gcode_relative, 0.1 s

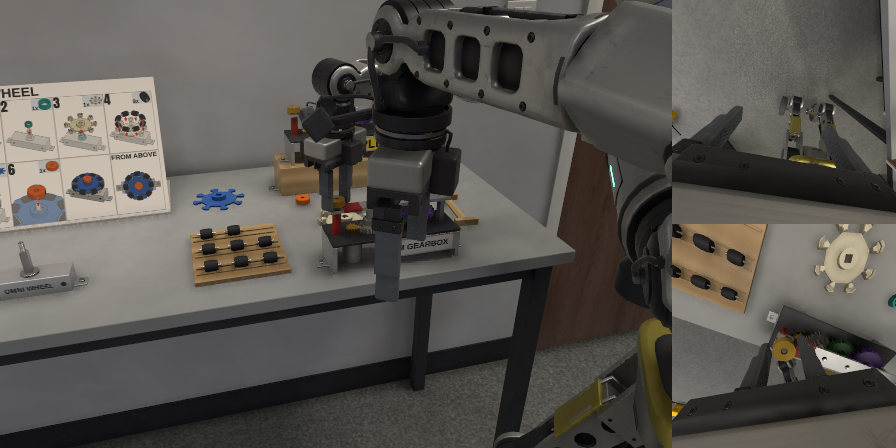R 522 -114 128, 0 0 -100, -33 -94 0, 37. L 317 251 257, 0 0 -100, 0 -100 0, 110. Base. Camera 214 725 542, 31 -83 -46, -94 -34 0

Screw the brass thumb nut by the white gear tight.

T1 G91 G1 X-0.1 Y-0.1 Z0.8 A0.0 B0.0 C11.6 S36.9
